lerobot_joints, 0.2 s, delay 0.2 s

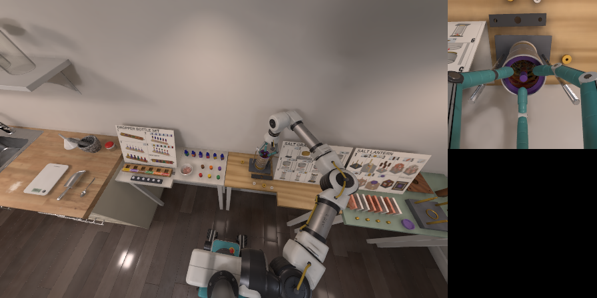R joints 105 34 -99 67 -80 93 152, 644 -176 1056, 1 0 -100, 49 87 0, 33, tips 0 -22 199, 22 13 199, -18 11 199. Torso joints 364. Base. Camera 77 4 1878, 56 9 -82, 16 -99 0
{"j1.pos": 105.2, "j2.pos": 34.2, "j3.pos": -98.8, "j4.pos": 67.5, "j5.pos": -80.0, "j6.pos": 92.8, "j7.pos": 152.1, "grip.pos": 19, "thumb_x.pos": 0.0, "thumb_y.pos": -22.1, "thumb_z.pos": 199.1, "index_x.pos": 21.5, "index_y.pos": 12.6, "index_z.pos": 199.3, "middle_x.pos": -18.4, "middle_y.pos": 11.0, "middle_z.pos": 199.3, "t1.pos": 363.5, "forward.pos": 0.0, "left.pos": 0.0, "turn_left.pos": 0.0}

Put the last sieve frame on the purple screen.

{"j1.pos": 108.1, "j2.pos": 45.8, "j3.pos": -97.5, "j4.pos": 84.4, "j5.pos": -79.7, "j6.pos": 95.2, "j7.pos": 151.1, "grip.pos": 48, "thumb_x.pos": 0.0, "thumb_y.pos": -49.3, "thumb_z.pos": 199.1, "index_x.pos": 42.8, "index_y.pos": 24.8, "index_z.pos": 199.3, "middle_x.pos": -42.3, "middle_y.pos": 24.5, "middle_z.pos": 199.4, "t1.pos": 363.5, "forward.pos": 0.1, "left.pos": 0.1, "turn_left.pos": 0.0}
